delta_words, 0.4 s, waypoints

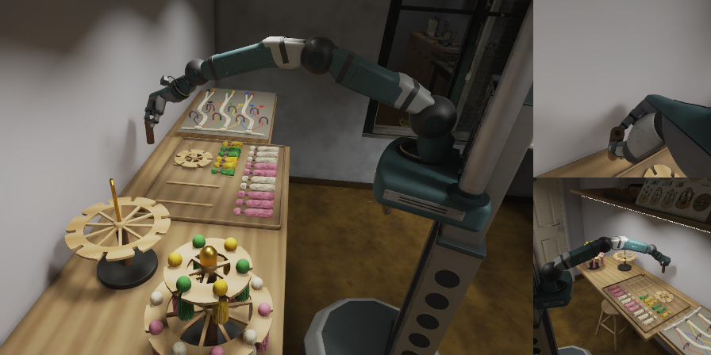R -349 453 1062, -38 86 -33, -66 0 76, 9, tips 15 29 124, 15 62 125, 7 45 63. Base. Camera 658, 3 51 86, 100 -6 0

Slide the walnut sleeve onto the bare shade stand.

R left 10 up 51 near 144 ccw 10 close 9t501515496i502487496m500500500
